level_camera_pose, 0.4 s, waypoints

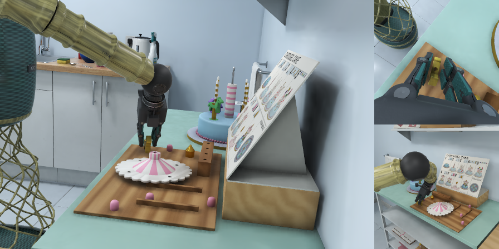R -97 350 1152, -11 86 49, 97 -1 23, 29. Base. Camera 1244, 2 25 97, 100 -8 0
R476587538489586549597499523029 B500500500

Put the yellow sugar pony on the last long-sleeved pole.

R476589538489587548597499522000
